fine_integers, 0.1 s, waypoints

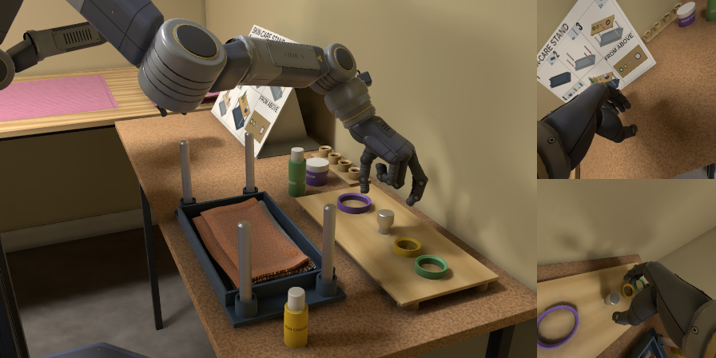R 609 -341 106, 0 0 -100, 65 -76 0, 68, tips 15 6 125, 23 89 126, 6 89 126, -10 41 66, -21 39 60. L 362 261 111, 0 0 -100, -100 1 0, 34, tips 15 -22 125, 21 -71 125, 4 -72 125, -13 -72 122, -28 -74 109. Base. Camera 101 -1065 521, 33 85 -41, 93 -37 -1
60895,-34121,10645,-29467,-10818,36,6849,1495,592,12459,2346,8940,12570,629,8942,12553,-976,4067,6569,-2104,3885,5970,36224,26054,11142,22068,-22307,2,3425,1499,-2199,12461,2095,-7094,12519,388,-7152,12530,-1259,-7166,12212,-2769,-7392,10893,0,0,0

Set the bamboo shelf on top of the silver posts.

60794,-34077,10252,-29385,-10917,-81,5733,1492,971,12422,2349,8213,12539,630,8224,12548,-979,4073,6566,-2082,3876,5974,36202,26038,11155,22029,-22325,-106,3409,1495,-2209,12462,2097,-7102,12584,385,-7217,12607,-1256,-7171,12209,-2762,-7397,10890,29,33,-1
